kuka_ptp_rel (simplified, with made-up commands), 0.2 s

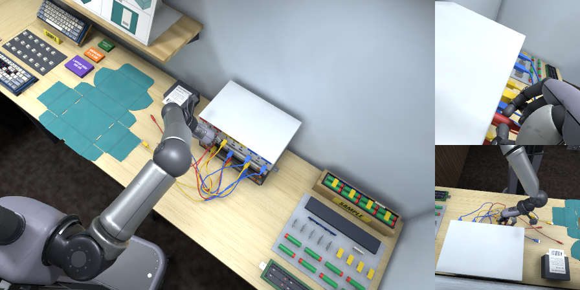R joints 114 23 32 82 84 83 -7, 574 -279 180, 39 -26 -88, -38 -92 10, 4, tips 13 27 90, 15 51 94, 6 38 53, -9 36 47. Torso joints 833. Base. Camera 81 -424 1130, 44 12 -89, 36 -93 5

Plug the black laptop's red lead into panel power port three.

PTP_REL {A1 0.04, A2 0.04, A3 -0.02, A4 0.06, A5 -0.01, A6 -0.01, A7 0.02}
GRIP(10.3)
SET_thumb({thumb_x 1.4, thumb_y -0.1, thumb_z -0.5})
SET_index({index_x -0.6, index_y 2.5, index_z -2.1})
SET_middle({middle_x 0.0, middle_y 0.0, middle_z 5.1})
SET_ring({ring_x -0.1, ring_y -0.8, ring_z 4.0})
